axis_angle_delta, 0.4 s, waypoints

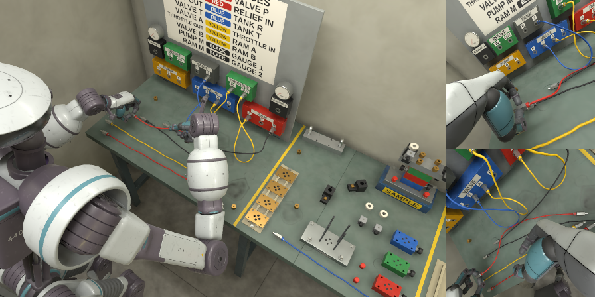R 580 -13 968, -14 90 -41, 39 -33 -86, 16, tips 22 33 153, 23 83 155, 9 55 93. L 596 265 880, 17 -3 -98, -98 -2 -17, 2, tips 24 -41 132, 28 -71 135, 9 -56 79. Base. Camera -68 -651 2067, 50 32 -80, 56 -83 2

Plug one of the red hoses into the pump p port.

right position: 0.0 0.0 0.0; gripper: 1.6; thumb: 0.0 0.0 0.1; index: 0.0 0.0 0.0; middle: 0.0 0.0 0.0
left position: -0.7 -6.3 1.8; rotation: -0.14 -0.59 -0.80 13.9; gripper: 0.0; thumb: 0.2 -1.0 -0.3; index: 0.2 1.0 -0.5; middle: 0.0 0.0 0.0
base: 0.0 0.0 0.0
